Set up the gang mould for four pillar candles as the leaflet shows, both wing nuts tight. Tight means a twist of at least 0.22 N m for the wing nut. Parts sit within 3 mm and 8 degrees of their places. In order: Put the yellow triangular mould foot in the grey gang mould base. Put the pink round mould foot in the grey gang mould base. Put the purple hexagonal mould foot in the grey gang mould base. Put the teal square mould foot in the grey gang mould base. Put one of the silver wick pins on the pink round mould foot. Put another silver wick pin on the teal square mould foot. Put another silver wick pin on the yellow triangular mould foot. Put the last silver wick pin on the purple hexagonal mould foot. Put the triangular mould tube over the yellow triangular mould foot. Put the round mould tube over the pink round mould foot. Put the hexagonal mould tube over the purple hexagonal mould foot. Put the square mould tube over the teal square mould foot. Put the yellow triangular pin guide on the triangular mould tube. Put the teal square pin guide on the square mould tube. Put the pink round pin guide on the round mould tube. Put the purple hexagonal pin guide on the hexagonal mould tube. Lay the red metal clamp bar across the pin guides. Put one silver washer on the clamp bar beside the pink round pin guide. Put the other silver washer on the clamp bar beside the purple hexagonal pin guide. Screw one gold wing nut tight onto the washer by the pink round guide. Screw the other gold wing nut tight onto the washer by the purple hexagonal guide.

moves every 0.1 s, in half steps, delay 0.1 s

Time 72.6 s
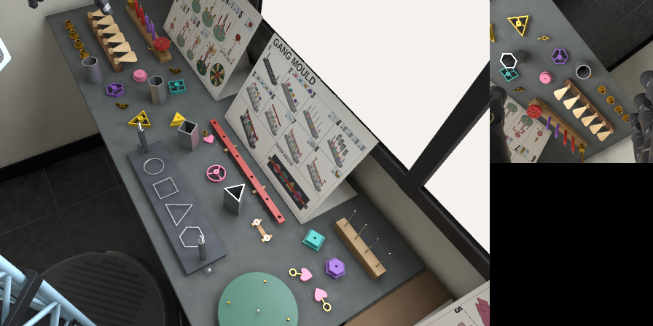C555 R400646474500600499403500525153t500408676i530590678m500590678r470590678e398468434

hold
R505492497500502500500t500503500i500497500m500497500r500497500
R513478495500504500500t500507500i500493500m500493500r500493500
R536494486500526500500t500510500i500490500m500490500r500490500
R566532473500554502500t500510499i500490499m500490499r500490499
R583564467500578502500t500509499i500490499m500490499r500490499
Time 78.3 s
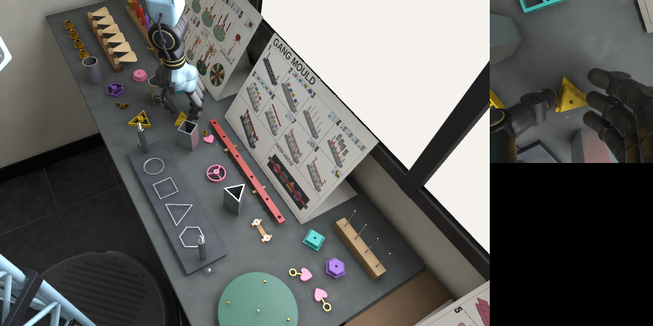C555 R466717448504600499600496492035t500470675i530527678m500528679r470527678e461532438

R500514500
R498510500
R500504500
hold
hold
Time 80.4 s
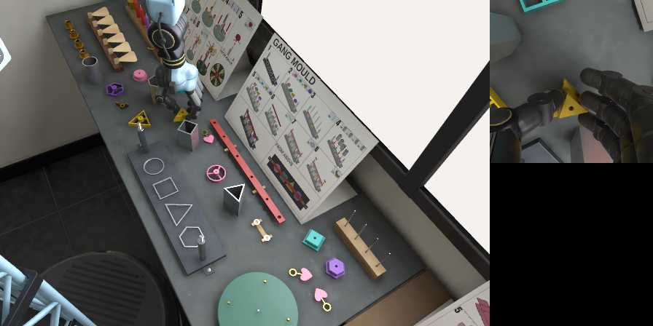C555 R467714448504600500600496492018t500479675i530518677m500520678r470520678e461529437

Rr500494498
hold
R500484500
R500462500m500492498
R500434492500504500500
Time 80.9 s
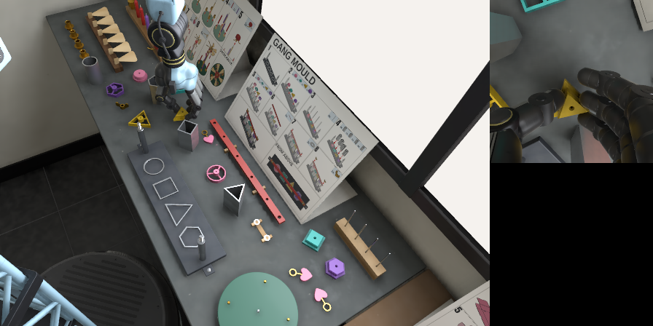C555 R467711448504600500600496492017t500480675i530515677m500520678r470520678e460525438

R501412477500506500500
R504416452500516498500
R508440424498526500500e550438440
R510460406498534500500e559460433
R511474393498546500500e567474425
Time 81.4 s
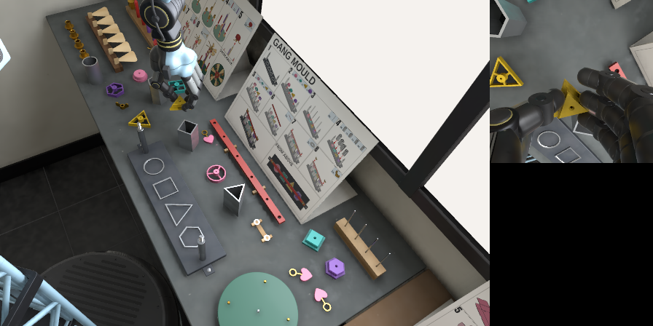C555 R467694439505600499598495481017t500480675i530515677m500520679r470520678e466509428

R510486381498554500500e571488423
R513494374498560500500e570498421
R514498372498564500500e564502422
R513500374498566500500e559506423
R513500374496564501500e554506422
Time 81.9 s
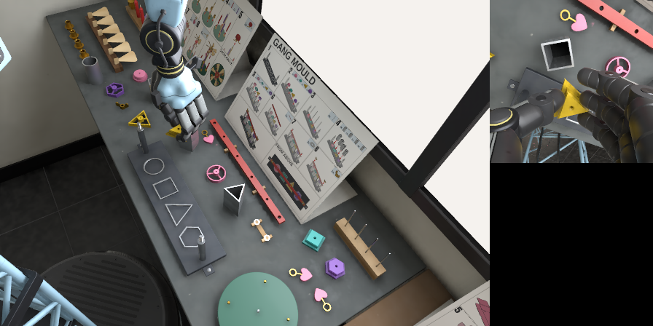C555 R471690405504600495573494432017t500480675i530515677m500520679r470520678e488506402

R513504374496560499500e550510423
R513510374498556500500e551520415
R511528383498548500500e558536403
R512546397498538500500e561556396
R505566433498524500500e547576428
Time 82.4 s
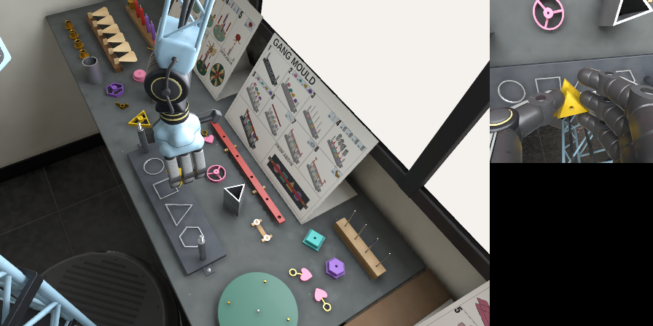C555 R474692375501600492535493407017t500480675i530515677m500520679r470520678e500510383

R503574469e531580466
R498564492498502500500e517570492
R500546500e508550500
R500524500e503526503
Re502506500
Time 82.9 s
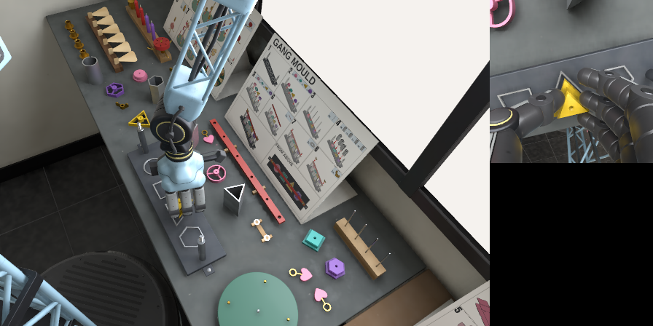C555 R475709366499600491524492403017t500480675i530515677m500520679r470520678e508528373

Re501500496
Re500498500
Re498502502
Re500500500
R498502500
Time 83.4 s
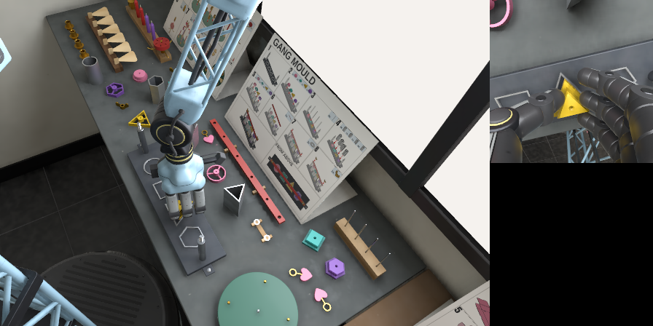C555 R474709366499600491524492403017t500480675i530515677m500520679r470520678e508529373

R496506499
R494510499500500498500
R492512500
R491512498500500498500i500499500m500491497r500494498
R496508499
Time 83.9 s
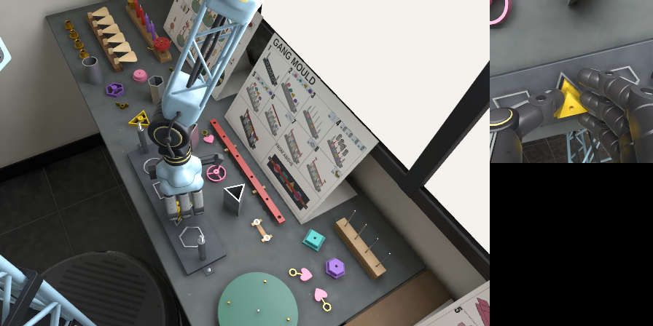C555 R473711366500600491524491403017t500480675i530515677m500520679r470520678e508532373

hold
hold
R498500500
R496500501
R497502503
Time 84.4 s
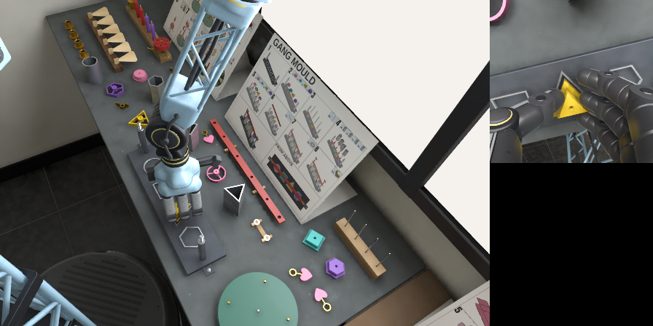C555 R473712366501600491524491403017t500480675i530515677m500520679r470520678e508533373

R498504502
R498506502
R500508500
R500508500
R500508500
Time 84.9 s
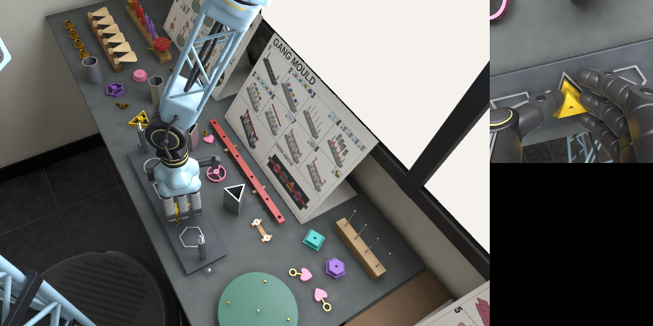C555 R472714366501600491524491403017t500480675i530514677m500520679r470520678e508535373

R498508500
R498508498
hold
R500502500
hold
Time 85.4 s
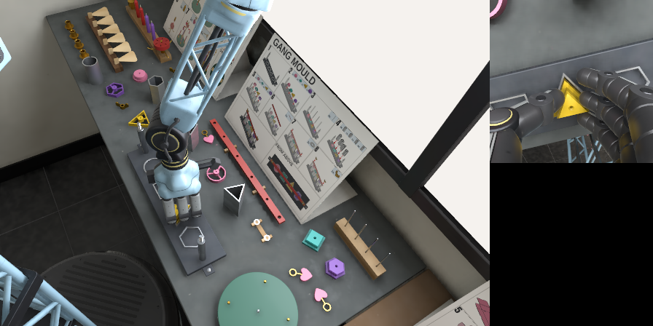C555 R472716366501600491524491403017t500480675i530514677m500520679r470519678e508537373

hold
R500502500t500503499m500495498r500497499
R500504500t500499500m500499500r500499500
Ri500501500m500501500r500501500
Rt500499500
Rt500499500i500502500m500502500r500502500
Rt500498500i500502500m500502500r500502500
Rt500494500i500506500m500507500r500506500
Rt500488501i500512501m500512500r500509500
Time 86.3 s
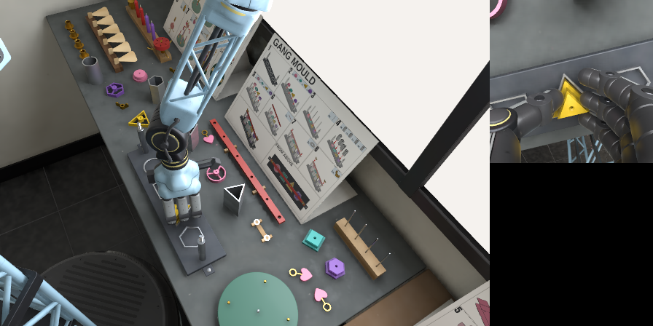C555 R472716366501600491524491403020t500478675i530516677m500521678r470521678e508537373

R500500500t500483501i500515501m500516500r500511500
R502494500t500483501i500515501m500518500r500511500
R500478500t500484501m500508500
R498458502t500494500m500501500
R496430509t500501500m500497500
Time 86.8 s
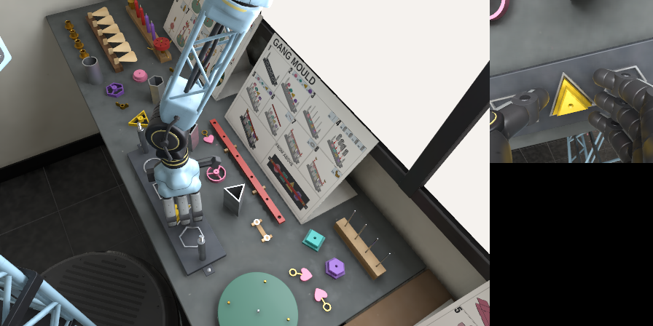C555 R472711366501600491524491403058t500458676i530535678m500539678r470536678e508532373

R493414522500498500500t500504500
R478424558500488500500
R464448596502478500500
R456472616500472500500e436468619
R458486616500470500500e429480623
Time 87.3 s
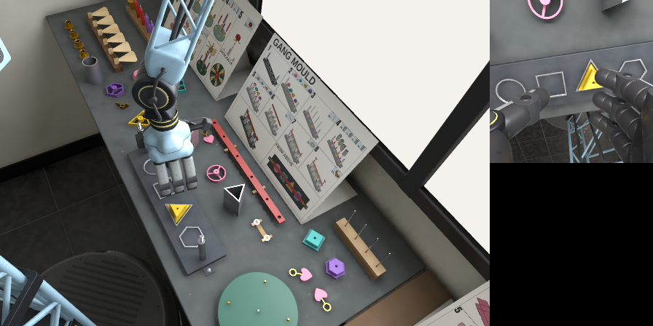C555 R467695381502600492534492406053t500461676i530536678m500537678r470536678e501516385

R459494612500468502500e421486622
R459496610502466502500e414486618
R459500608502464500500e410488610
R459500608502462500500
R461500607502460502500
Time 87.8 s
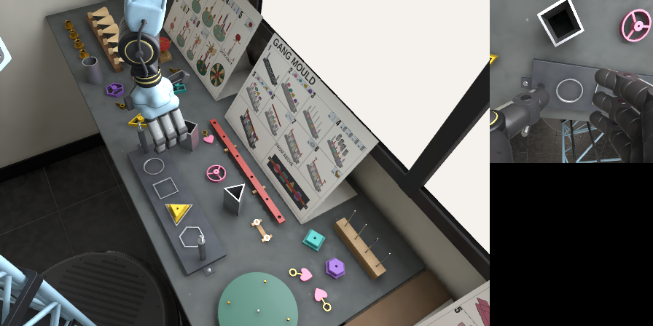C555 R455694413504600494564493424052t500461676i530536678m500537678r470536678e474512421

R463498607500460502500
R461498607500460500500
R459498610502458500500
R459500610502458502500
R459500612502458502500
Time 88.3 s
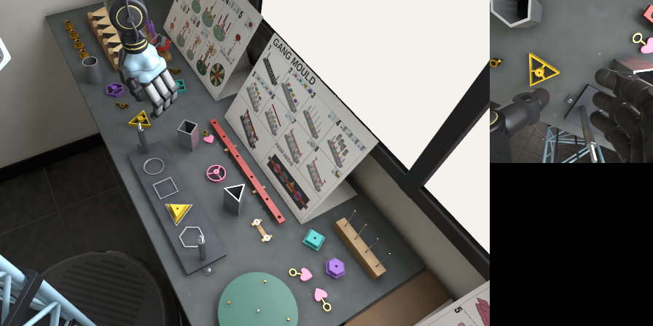C555 R446694439505600497586494450052t500461676i530536678m500537678r470536678e450509439

R458500616502458502500
R455498619500460500500
R455498621500462500500
R456502623502464500500
R457508620502468502500
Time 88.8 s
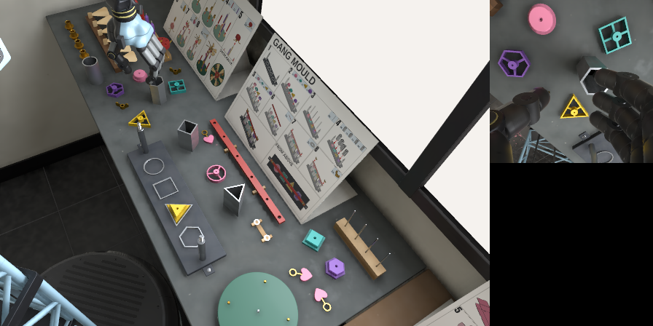C555 R435694470504600499599496484052t500461676i530536678m500537678r470536678e419511453

R460524605500476502500
R470540585502482500500
R481552551502490500500
R492552520502496500500
R500538502
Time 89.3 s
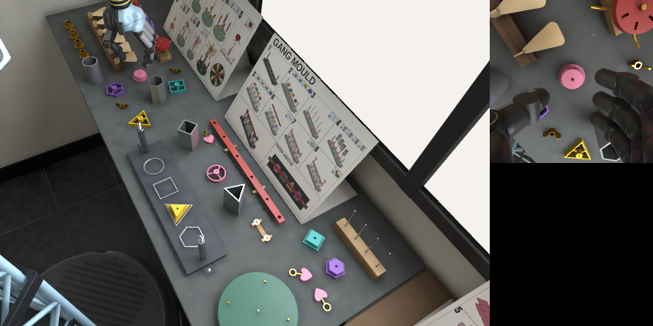C555 R427703492503600499600497502052t500461676i530536678m500537678r470536678e401524459

hold
hold
hold
R502506500
R503528497
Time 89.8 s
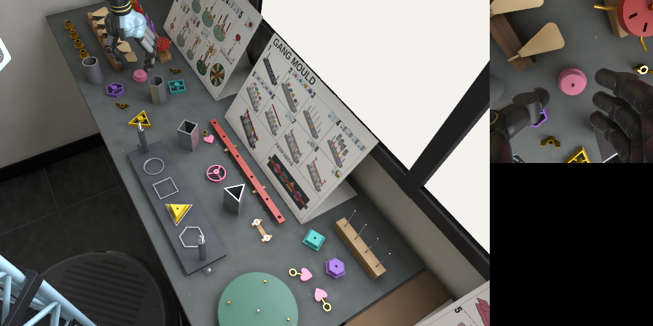C555 R427707491503600500600497502052t500461676i530536678m500537678r470536678e402529460

R507548494
R505548495
R502536498
R500522500
R500516498
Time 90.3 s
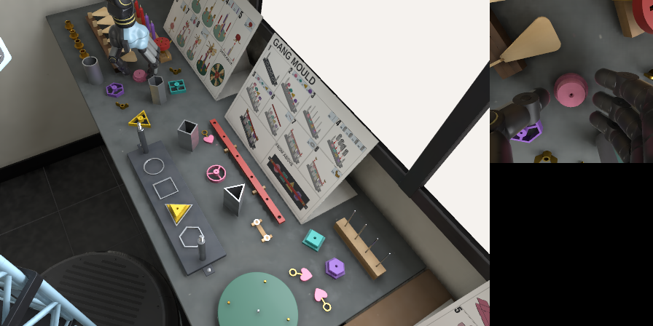C555 R428717491503600500600497502052t500461676i530536678m500537678r470536678e404537461

R502512500
R502508500
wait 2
R500500498
hold
Rt500502500i500499500m500499500r500499500
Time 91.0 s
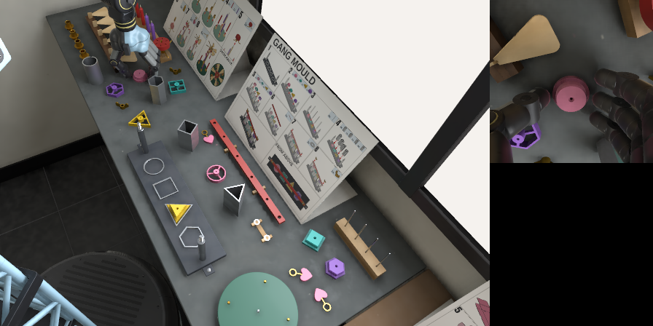C555 R428719491503600500600497502052t500461676i530536678m500537678r470536678e404540461

R500500500t500505500i500496500m500495500r500495500
Rm500492500
Rt500505500i500496500m500495500r500495500
Rt500505500i500496500m500495500r500495500
Rt500505500i500496500m500496500r500496500
Rt500504500i500496500r500496500
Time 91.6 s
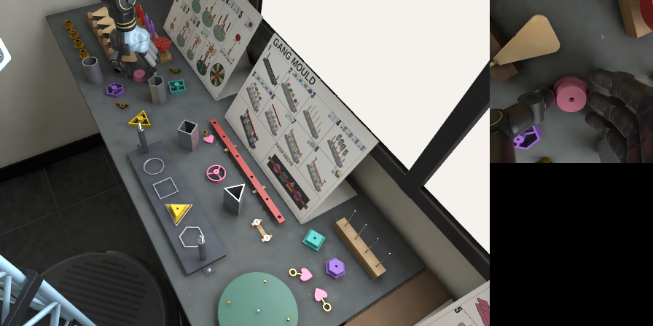C555 R428719491503600500600497502039t500468676i530530678m500530678r470529678e404540461

Ri500501500m500499500r500500499
Rt500504499i500501500m500498499r500500499
R500498500i500501500
R500492500t500505499i500497500m500495499r500498501
R500484500
R500478500r500498500
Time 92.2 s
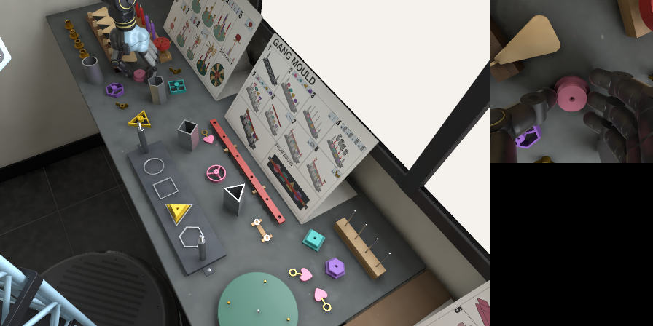C555 R428718491503600500600497502036t500470676i530529678m500529678r470527677e404539461

R500476500t500505499i500498500m500494499r500497500
R500478500t500506498i500498499m500493498r500497499
R500486500t500507498i500497499m500492498
Rm500493499
Rt500505499i500499500
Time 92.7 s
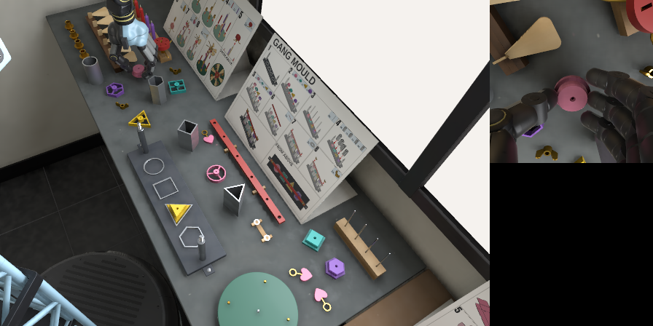C555 R428713491503600500600497502034t500472675i530525677m500529678r470524677e404534460

Rt500504499m500494499
R500496500t500502500i500501501r500501501
R500476500i500502501m500495499
R501452496t500501500
R499432476r500501500
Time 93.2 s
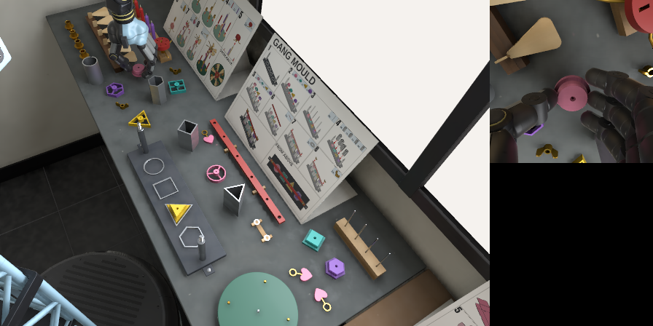C555 R428712491503600500600497502035t500471676i530525678m500529679r470524678e404533460

R496428448t500501500i500501500m500496499r500501500
R493440415
R491460389i500501500r500501500
R491478377i500501500m500497499
R491486377t500501499
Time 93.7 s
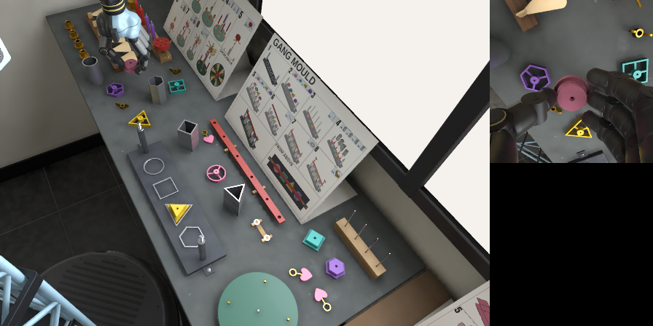C555 R426696474504600501600496502035t500471676i530526678m500529679r470525678e411513455

R488492376500502500500
R488494376
R490498373t500503499m500496499
R490500375t500506499i500498500m500494499r500498500e580516474
R490500375498502502500t500507498i500497499r500497499
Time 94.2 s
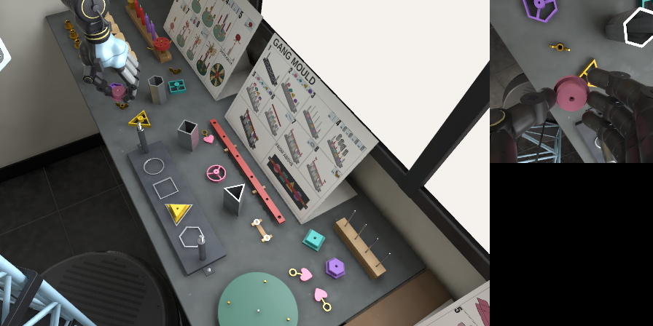C555 R424693442504600501600496501035t500470676i530527678m500529678r470526678e434509448

R490500375t500507498m500493498
R494502374500502500500t500505499m500494499
R498502373t500503499i500501500r500501500
R509500377t500502500m500495499
R526500386500502500500
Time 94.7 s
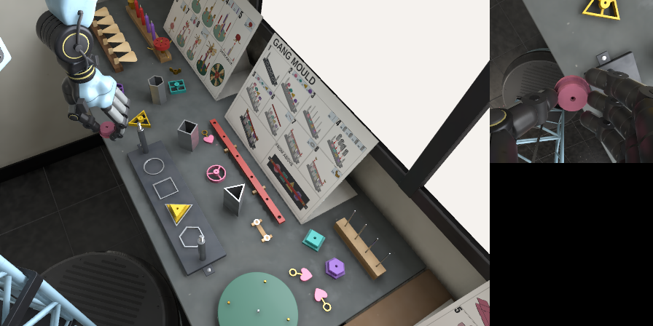C555 R422693408504600501600496500034t500472676i530524677m500529679r470523677e455519440

R559502427t500502500i500501501r500501501
R593504475
R605512519t500502500m500496499
R597526542i500501500r500501500
R570546540
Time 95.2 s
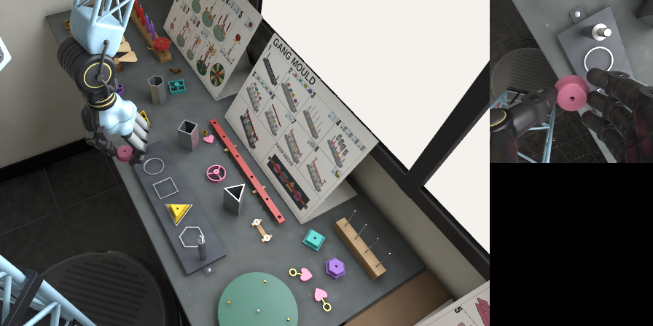C555 R439695394504600502600496499035t500471676i530526678m500529679r470525678e474521425

R540562524t500502499
R516560509500500498500m500497499
R505546503t500501499
R500524500
Rt500502499
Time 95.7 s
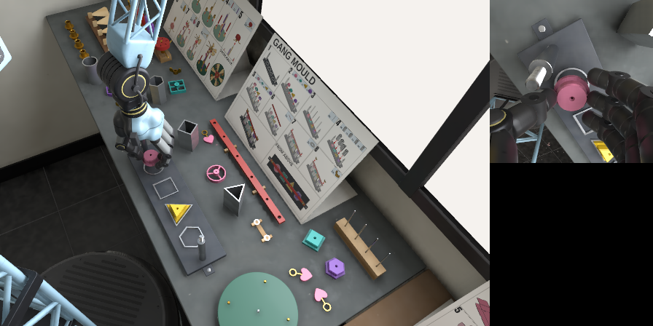C555 R449709400504600501600496499035t500470676i530527678m500529679r470526678e477531425

Rt500504499i500499500m500495499r500499500
Rt500506499i500498500r500498500
R500502500m500494498
R502514498500500502500
R505524497499500504500t500503499m500495499
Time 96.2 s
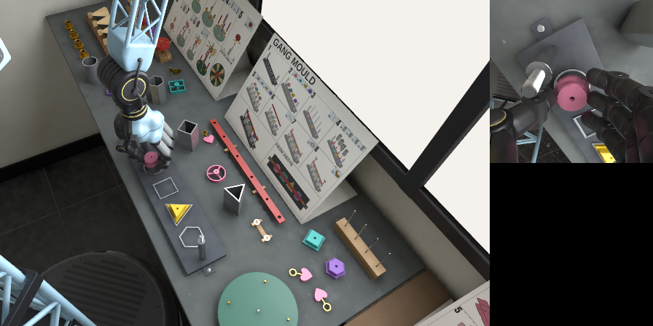C555 R449710400504600501600496499034t500471676i530525678m500529679r470524678e477531425

R505520497t500502499i500501500r500501500
R502510498m500496499
R500508500t500501500
R500508500i500501500r500501500
R500508500
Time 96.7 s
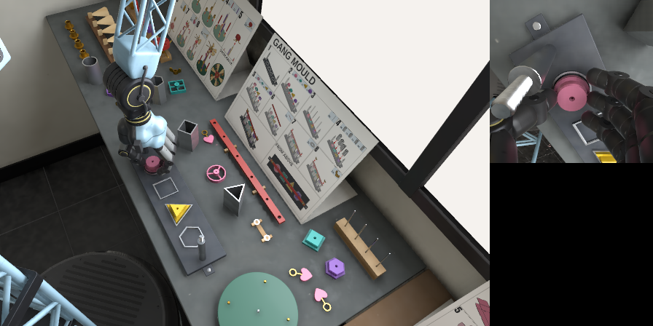C555 R450714399503600501600497499035t500471676i530526678m500529678r470525678e479535423

R500508498
R500506498
R500504500
hold
R500502500
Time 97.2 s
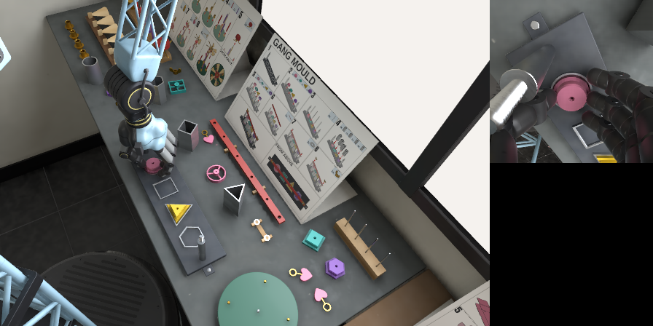C555 R450715399503600501600497499035t500470676i530526678m500528678r470525678e479537423

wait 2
Rm500498500
R500504500t500501500m500499500
Rt500499500m500501500
R500502500i500501500r500501500
R500500500t500498500i500502500m500502500r500502500
R500494500i500502500r500502500
R500476500t500496500i500504500m500504500r500504500
R502456500t500494500i500507500m500506500r500508500
R509430494500502500500m500505500
